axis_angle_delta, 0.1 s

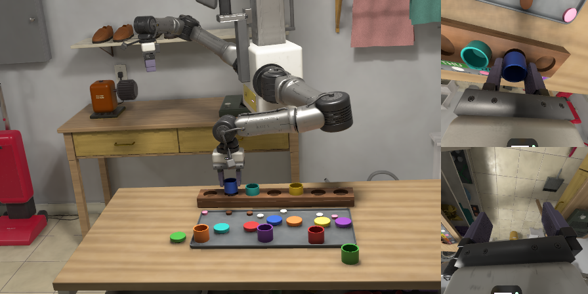R 453 -251 330, 0 0 -100, 0 -100 0, 94. L 276 498 78, 0 1 -100, 96 -29 0, 42. Base. Camera 546 2113 763, -14 -93 -33, -98 18 -8

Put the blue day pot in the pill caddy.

right position: 0.0 0.0 0.0
left position: 0.0 0.0 -0.8; rotation: -1.00 0.06 0.00 0.5; gripper: 3.7
base: 0.0 0.0 0.0
